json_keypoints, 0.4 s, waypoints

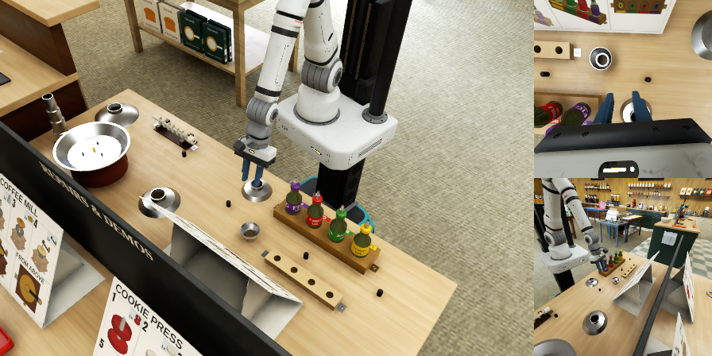R 457 117 145, 25 8 -97, 30 -95 0, 31. Camera 1032 823 1086, -47 -52 -72, -76 66 2
{"arm": {"points": [427.1, 107.6, 260.3, 449.7, 140.8, 144.4, 464.8, 92.6, 144.6]}}

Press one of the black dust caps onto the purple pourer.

{"arm": {"points": [457.9, 55.9, 194.7, 485.6, 84.8, 78.8, 493.2, 34.9, 79.1]}}
